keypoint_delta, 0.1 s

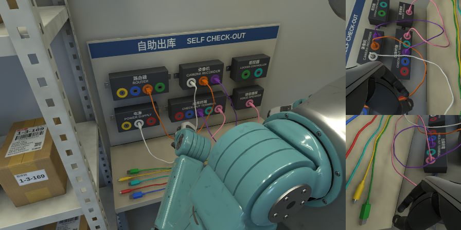R 427 535 763, 23 77 60, -95 4 31, 1, tips 16 34 123, 17 56 123, 6 43 73. L -3 472 565, -49 75 44, -40 26 -88, 0, tips 16 -36 122, 16 -56 123, 6 -43 73. Base. Camera 625, -1 54 84, 100 2 0

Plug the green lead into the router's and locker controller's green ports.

R490507501531495489512495504t500494501i499510502m500501501 L470507504478500460479497484t499508502i499491502m500500501 B500500500
